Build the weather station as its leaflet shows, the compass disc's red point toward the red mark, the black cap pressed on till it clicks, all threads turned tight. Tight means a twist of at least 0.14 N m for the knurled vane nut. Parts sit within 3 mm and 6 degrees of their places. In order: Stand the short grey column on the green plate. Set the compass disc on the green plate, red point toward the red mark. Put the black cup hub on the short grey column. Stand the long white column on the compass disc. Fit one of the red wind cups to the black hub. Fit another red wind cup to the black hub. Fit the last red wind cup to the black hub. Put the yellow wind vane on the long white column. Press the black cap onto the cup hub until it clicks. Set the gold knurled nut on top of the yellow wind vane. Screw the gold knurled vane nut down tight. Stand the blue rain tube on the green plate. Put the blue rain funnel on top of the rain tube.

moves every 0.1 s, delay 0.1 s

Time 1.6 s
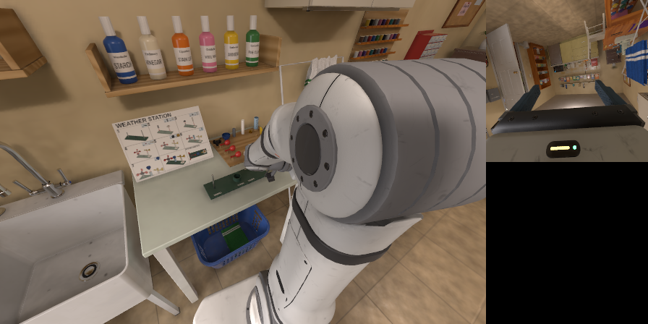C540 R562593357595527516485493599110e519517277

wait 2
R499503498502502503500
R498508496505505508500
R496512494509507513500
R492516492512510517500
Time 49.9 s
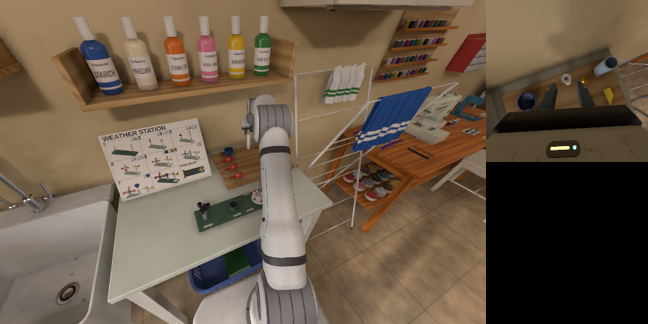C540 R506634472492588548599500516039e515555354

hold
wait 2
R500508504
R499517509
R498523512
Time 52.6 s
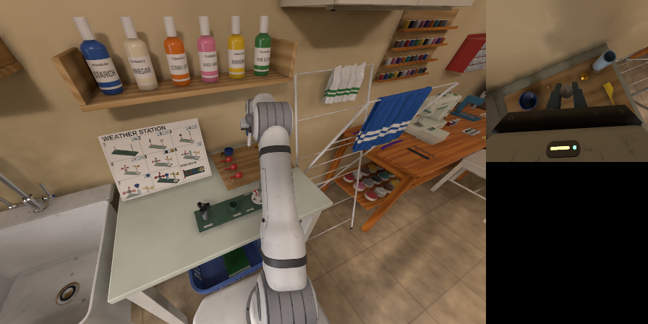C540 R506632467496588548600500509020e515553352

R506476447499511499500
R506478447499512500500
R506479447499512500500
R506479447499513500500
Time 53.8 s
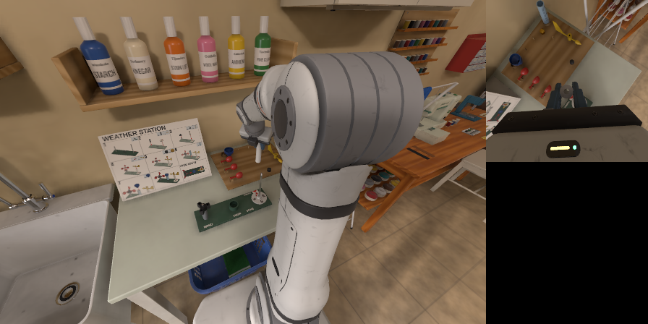C540 R514604394521587544589501455020e518517284

R505490459499506500500
R503496472499504500500
R502501482499503500500
R501502492
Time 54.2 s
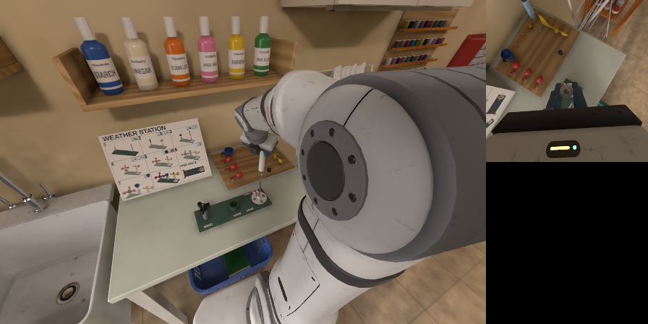C540 R516602381524588542586500449020e520517273

hold
hold
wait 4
R500503500
R499506500
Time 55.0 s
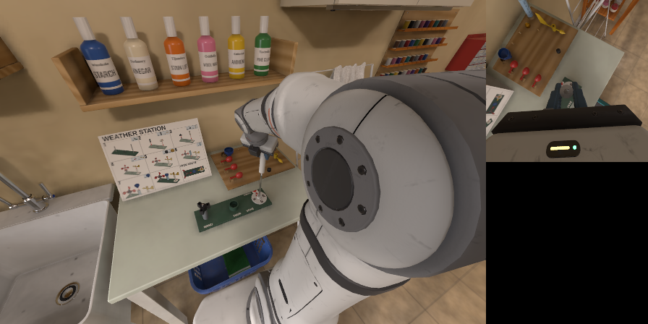C540 R516602380524588541586500449020e520517271

R499506500
R500505500
hold
R500501500
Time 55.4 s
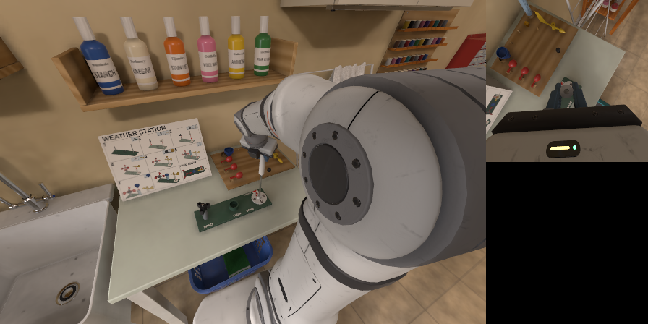C540 R516605380525588541586500449020e520517272

hold
hold
R500508500
R500518500
R500527500
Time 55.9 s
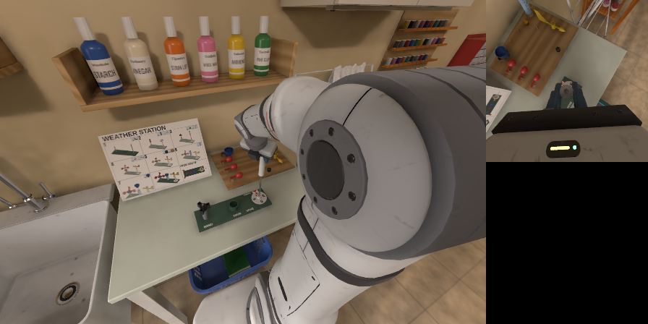C540 R516608380525588541586500449020e520517273

R500532500
R500535500
R500535500
R500535500
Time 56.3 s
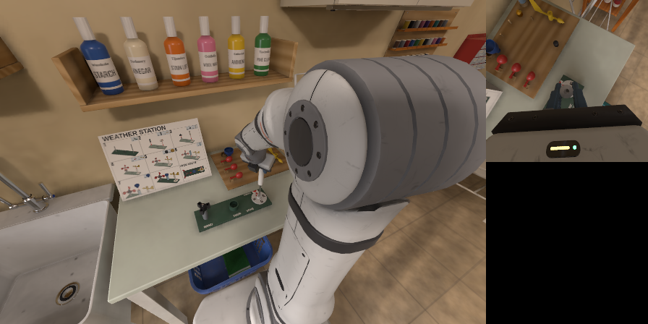C540 R516624380524588541586500449020e518517282

R500534500
R500530500
R500525500
R500518500
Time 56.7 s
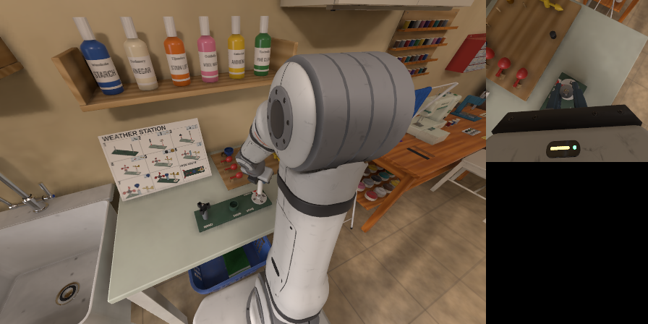C540 R516636380524588541586500449020e516518290

R500511500
R499505500
hold
hold
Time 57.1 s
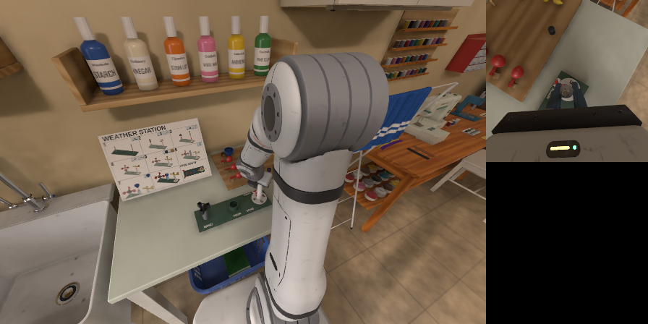C540 R516640380525588541586500449020e515519295

R500500500500500500510
hold
hold
hold
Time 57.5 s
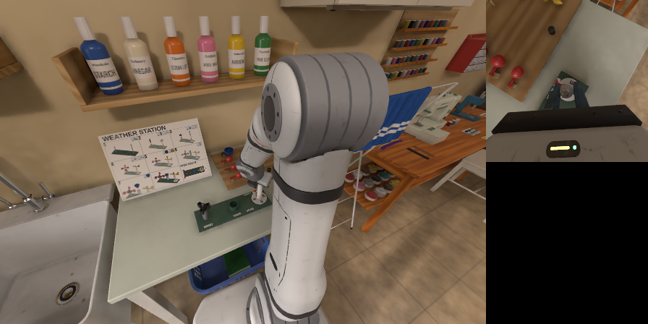C540 R516640380525588541586500449029e515519295

hold
R500500500
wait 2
R498493497
R496485493
R493473487
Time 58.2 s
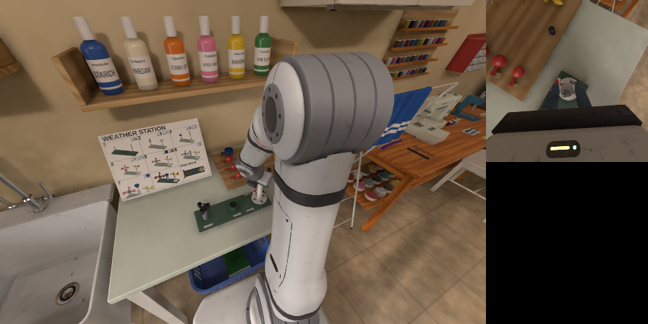C540 R515638379524588541586500449030e515519294

R489466485500500500495
R479467490
R470474499
R469489511499498500500
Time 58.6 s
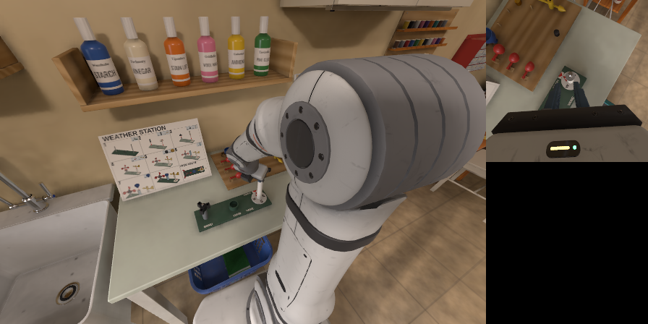C540 R508625374525588541586500449025e518517281

R474502519499495500500
R480508521498487501500
R485509519497478502500
R488508516496472502500
